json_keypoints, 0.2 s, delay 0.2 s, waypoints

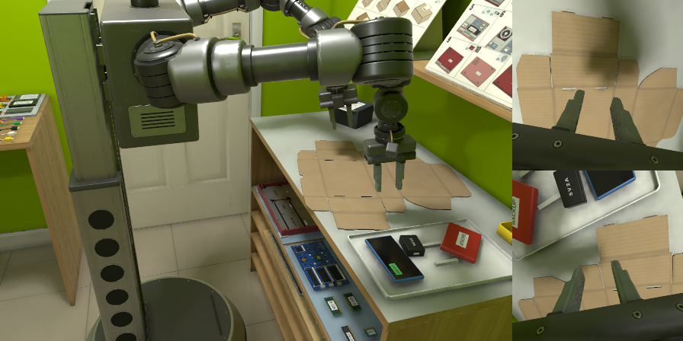R 577 -285 100, 11 -10 -99, -96 25 -13, 39. L 614 52 120, 25 -2 -97, 87 -42 24, 38. Base. Camera 15 -1040 633, 25 84 -49, 96 -27 1
{"right": {"points": [563.4, -272.9, 218.9, 605.3, -292.0, 104.2, 548.8, -277.2, 96.2]}, "left": {"points": [583.9, 54.6, 236.2, 639.3, 39.3, 126.9, 588.3, 64.0, 113.1]}, "base": [0.0, 0.0, 0.000]}

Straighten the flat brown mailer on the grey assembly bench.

{"right": {"points": [614.5, -271.6, 190.7, 645.9, -294.6, 75.4, 608.1, -283.7, 69.8]}, "left": {"points": [680.5, 87.2, 188.9, 744.6, 81.1, 85.7, 709.3, 92.3, 70.9]}, "base": [0.7, 0.0, 0.000]}
